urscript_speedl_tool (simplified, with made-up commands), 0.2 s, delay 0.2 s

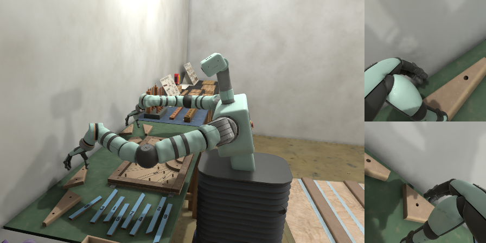R -305 574 1578, 1 100 0, -93 1 37, 77, tips 13 -6 105, 18 84 106, 4 84 105. L -450 583 1027, 0 100 -1, 100 0 4, 64, tips 13 -1 105, 18 -77 105, 3 -78 106. Base. Camera 638, 1 32 95, 100 -4 0

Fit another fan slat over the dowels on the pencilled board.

right: speedl(in_tool([0.000, 0.000, 0.000, 0.00, 0.00, 0.00]), a=5)
right: rq_move(10)
right: set_thumb([0.000, 0.000, 0.000])
right: set_index([0.000, 0.000, 0.000])
right: set_middle([0.000, 0.000, 0.000])
left: speedl(in_tool([-0.004, 0.003, 0.108, -0.01, 0.04, 0.00]), a=5)
left: rq_move(52)
left: set_thumb([0.000, 0.000, 0.000])
left: set_index([0.000, 0.000, 0.000])
left: set_middle([0.000, 0.000, 0.000])
set_base([0.000, 0.000, 0.00])
